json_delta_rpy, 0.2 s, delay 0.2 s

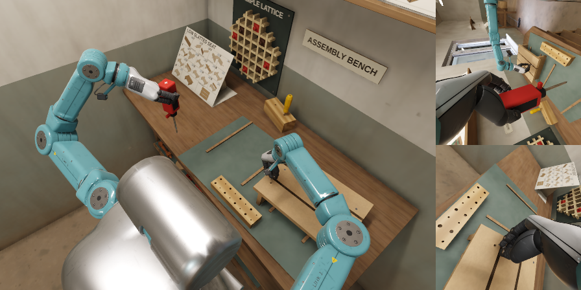R 541 31 166, 3 -34 -94, 36 88 -31, 0, tips 15 37 124, 24 52 125, 7 50 125. L 379 378 452, 79 6 -61, -7 100 0, 36, tips 15 -21 124, 24 -72 126, 6 -71 125. Base. Camera 21 -173 959, 47 44 -77, 68 -73 0

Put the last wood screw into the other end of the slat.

{"right": {"position": {"x": -1.3, "y": 0.3, "z": -1.4}, "rotation": {"roll": -3.3, "pitch": 0.8, "yaw": -0.1}}, "left": {"grip": 0.21}}
